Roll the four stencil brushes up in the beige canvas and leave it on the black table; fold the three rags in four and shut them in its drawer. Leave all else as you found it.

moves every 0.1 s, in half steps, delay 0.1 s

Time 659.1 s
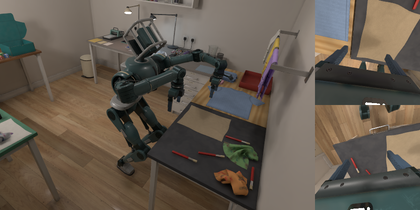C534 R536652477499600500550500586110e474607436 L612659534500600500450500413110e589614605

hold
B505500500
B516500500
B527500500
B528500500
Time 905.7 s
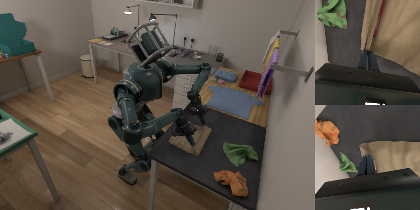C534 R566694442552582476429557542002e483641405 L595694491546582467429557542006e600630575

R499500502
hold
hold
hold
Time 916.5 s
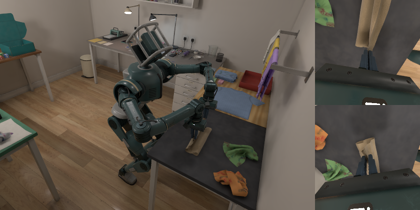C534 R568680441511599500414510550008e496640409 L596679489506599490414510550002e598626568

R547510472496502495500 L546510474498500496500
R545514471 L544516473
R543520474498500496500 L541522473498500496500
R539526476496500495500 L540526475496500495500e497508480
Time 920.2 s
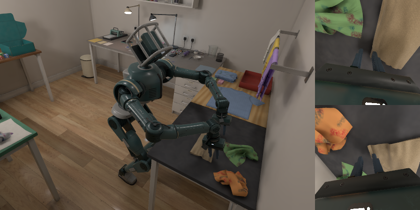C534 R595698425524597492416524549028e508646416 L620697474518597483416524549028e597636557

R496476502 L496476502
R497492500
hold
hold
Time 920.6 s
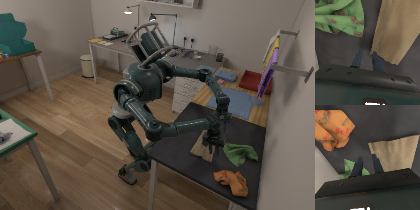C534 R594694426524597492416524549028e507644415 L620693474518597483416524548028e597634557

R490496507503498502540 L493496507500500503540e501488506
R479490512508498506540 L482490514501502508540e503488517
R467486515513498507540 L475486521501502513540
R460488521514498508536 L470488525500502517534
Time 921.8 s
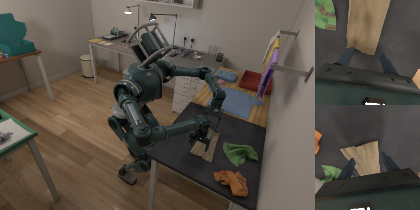C534 R572694437510598517414500551076e494647409 L602693487491598482414501550076e600637571

R492506504 L492506504
R497502500
L500500500499500502500
hold
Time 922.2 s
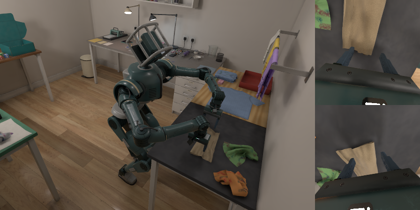C534 R571694438510598518414499551076e494648409 L601693487489598482414500551076e600637571

hold
R503502500496498502508 L502500497504498498508e499488492
R507504497492498504500 L505504494509498494500
R508508496488500506500 L504508491513500492500
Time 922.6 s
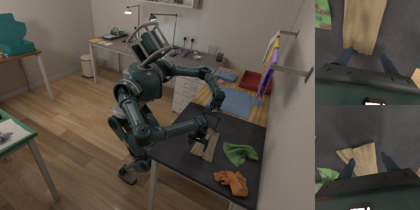C534 R572695437507599514413499550084e495647409 L602694486492599487414500550084e600636569

R508512496485500507500 L504514491514500491500
R507516497484500508500 L506516492514500491500
R504520498484500508500 L504520495514500491500
R503524500489500505500 L501522498510500493500
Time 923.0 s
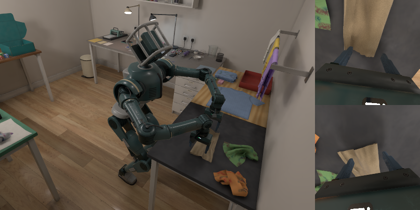C534 R573698437502600504413500550084e501646412 L603697485498600496414500550084e598635561

R500522500496500502500 L500522500505500496500
R500522500 L500522500
R500520500 L501520498
R500514500 L501514498
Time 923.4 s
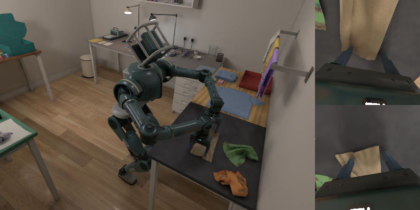C534 R573703437501600502413500550084e501648412 L603702485499600499414500550084e598637560

R500510500498500499500 L500510500
hold
hold
hold
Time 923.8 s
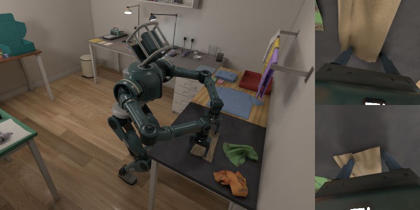C534 R573704437502600501413501550084e501649412 L603703485499600499414500550084e598638560

R500502500 L500502500
R500504500 L500504500
R500506500 L500506500
R500506500 L500506500
R500506500 L500506500
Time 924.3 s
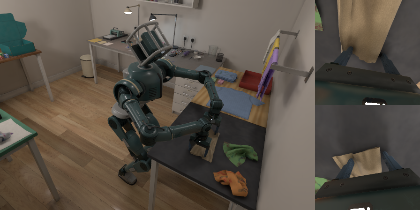C534 R573705437502600501413501550084e501649412 L603704485500600498414500550084e598638560

R500506500 L500506500
R500508500500500500496 L500506500502500501496
hold
hold
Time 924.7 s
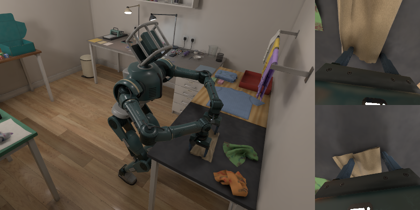C534 R573705437501600501413501550080e501649413 L603704485500600499414501550080e598638559

L499508502
R501506498500500500495 L499508502500500503496
hold
L499506502
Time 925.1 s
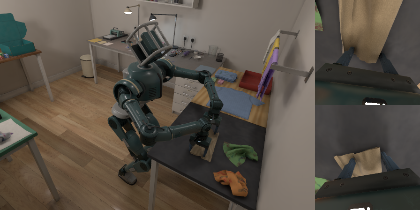C534 R573705437501600501413501550076e501649413 L603704485500600498414501550076e598639560

hold
R501506498500502500496 L499506502502500501495
hold
hold
R500508500
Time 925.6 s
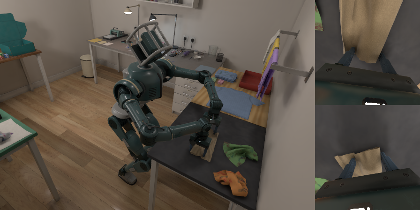C534 R573705437501600501414501550072e501649413 L603704485501600498414502550071e598639560

R500508500500500500495 L498508499500500503496
hold
R501506498 L499506502
hold
R501508498502500501496 L499506502503500502496
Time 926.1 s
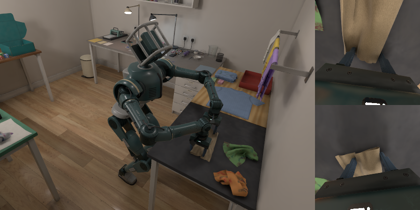C534 R573705437501600501414501550064e501649413 L603704485500600498414502550064e598639560

hold
R500506500
L498508499500500503500
hold
R500508500
L499506502
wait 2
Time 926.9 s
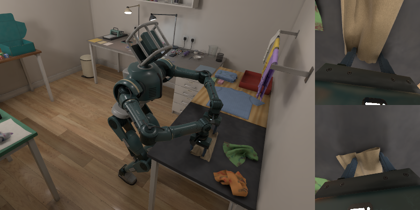C534 R574705437502600501414501551063e501649413 L603704485500600498414501550063e598639560

L499508502
hold
hold
hold
hold
hold
hold
R499506502
hold
R500508500 L499506502
hold
hold
hold
L500508500
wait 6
L499506502
hold
hold
R499506502 L500508500
hold
hold
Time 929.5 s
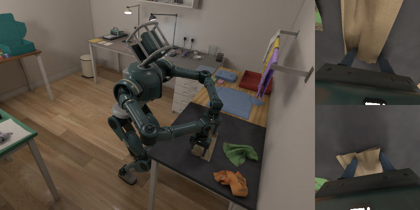C534 R574705437501600501414501551063e501649413 L603704485500600498414501550063e598639560

R500508500
L499506502
hold
hold
L500508500
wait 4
L499506502
hold
hold
L500508500
R500506500
hold
R499508502500498500496 L499508502502500501496
hold
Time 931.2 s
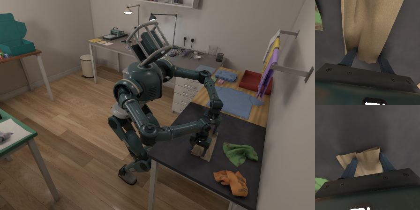C534 R573705437502600501413501550061e501649413 L603704485501600498413501550063e598639560

R500508500502500501500
R501506498502500501497
R501508498500500500490
L499506502
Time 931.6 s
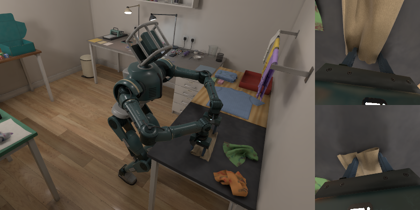C534 R574705437502600501413501550050e501649413 L603704485501600498414502550059e598639560

R498506499502500501509
hold
hold
hold
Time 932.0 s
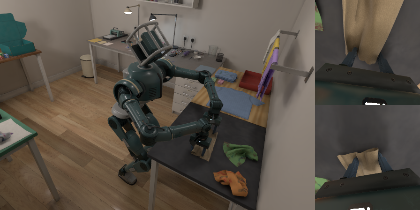C534 R573705437502600501413501550059e501649413 L603704485501600498414502550059e598639560

R500508500 L500508500
hold
hold
hold
hold
L499506502
hold
R500506500
hold
L499508502
hold
R500508500
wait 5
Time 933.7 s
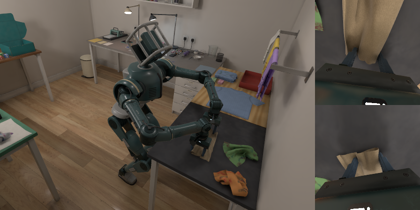C534 R574705437502600501413501550058e501649413 L603704485501600498414502550059e598639560

R500506500 L499506502
hold
hold
R499508502
L500508500
hold
R500506500
L499506502
R500508500
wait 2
L499508502
hold
R499506502
hold
R500508500
hold
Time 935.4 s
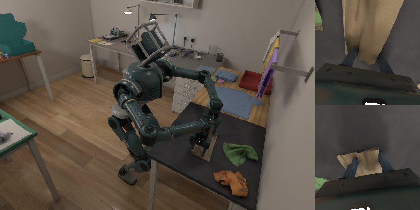C534 R574705437502600501413501550059e501649413 L603704485501600498414502550059e598639560

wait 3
R500506500
hold
hold
R499508502502500501496 L499506502502500504495
hold
L498508499
hold
